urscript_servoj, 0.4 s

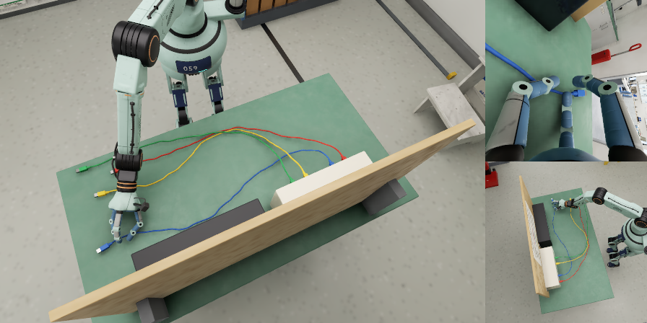R joints 26 65 74 -16 -30 73, 714 -336 21, 84 -28 -46, -6 -89 44, 24, tips 0 -21 147, 18 10 146, -15 11 146. Torso joints 277. Base. Camera 972 -43 1018, -40 13 -91, 22 97 4
servoj([0.4501, 1.1339, 1.2945, -0.2745, -0.5167, 1.2823])
rq_move(212)
set_thumb([0.000, -0.021, 0.147])
set_index([0.018, 0.010, 0.146])
set_middle([-0.015, 0.011, 0.146])
set_torso([0.277])
set_base([0.000, 0.000, 0.0000])

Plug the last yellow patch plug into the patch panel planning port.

servoj([0.4592, 1.1249, 1.3247, -0.2816, -0.5310, 1.2828])
rq_move(200)
set_thumb([0.000, -0.022, 0.147])
set_middle([-0.027, 0.008, 0.148])
